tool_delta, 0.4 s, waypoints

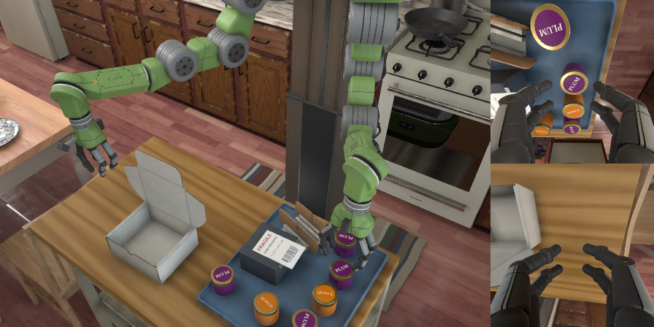R -453 840 949, 8 100 -6, -82 10 56, 32, tips 18 -24 147, 18 24 147, -18 24 147, -18 -24 147. L 200 893 657, -11 98 -14, 80 0 -60, 62, tips 18 40 147, 18 -39 147, -18 -39 147, -18 39 147. Base. Camera 1004, -3 67 75, 100 4 0

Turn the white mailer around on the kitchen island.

R555375557511503500501t500500501i500500500m500500500r500500500 L500501500500500500501t500500500i500500500m500500500r500500500
